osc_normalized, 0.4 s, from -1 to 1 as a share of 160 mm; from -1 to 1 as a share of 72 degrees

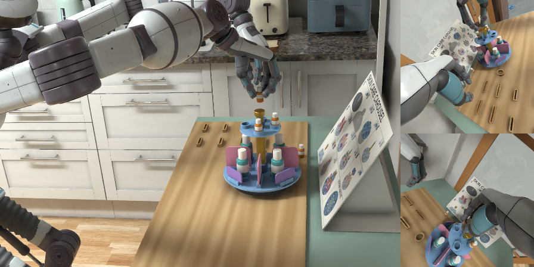R 844 45 269, 6 1 -100, 94 33 6, 9, tips 22 43 154, 33 71 154, 8 73 154. L 812 308 215, 0 0 -100, -70 72 0, 24, tips 22 -36 153, 34 -80 155, 9 -80 154. Base. Camera 963 -1377 821, -18 89 -42, 98 16 -8

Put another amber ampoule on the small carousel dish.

[0.014, 0.026, -0.202, 0.000, 0.000, 0.000, 1.00, 0.000, 0.000, 0.000, 0.000, 0.000, 0.000, 0.000, 0.000, 0.000, 0.000, 0.000, 0.000, 0.000, 0.000, 0.000, 0.59, 0.000, 0.000, 0.000, 0.000, 0.000, 0.000, 0.000, 0.000, 0.000, 0.000, 0.000, 0.000]
